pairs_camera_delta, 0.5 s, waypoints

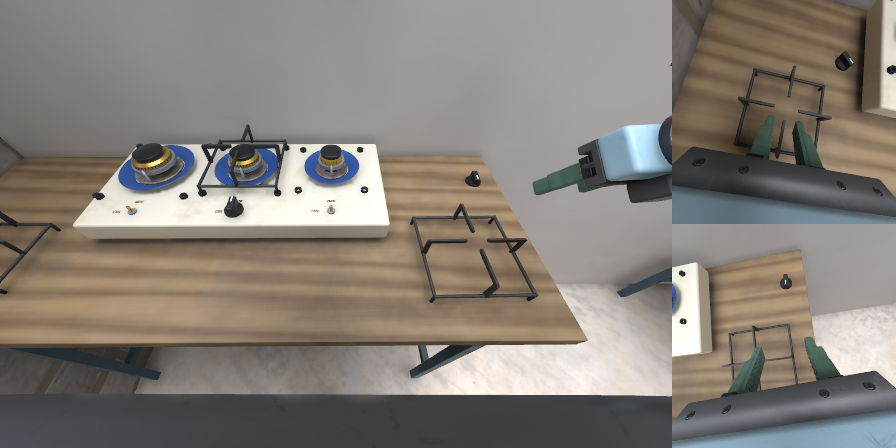R 325 -55 350, -3 15 99, 100 -6 4, 56. L -648 42 396, 1 9 100, 100 1 -1, 26. Base. Head 0 52. Camera 419, 0 -62 -79

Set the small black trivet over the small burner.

R: position x=+0 y=+0 z=+0 | L: position x=+1 y=+8 z=+9 rotation rx=+0.0 ry=-0.1 rz=+0.1 grip=-1 | base forward=+0 left=+0 turn_left=+0.0 | head pan=+0.2 tilt=+0.0
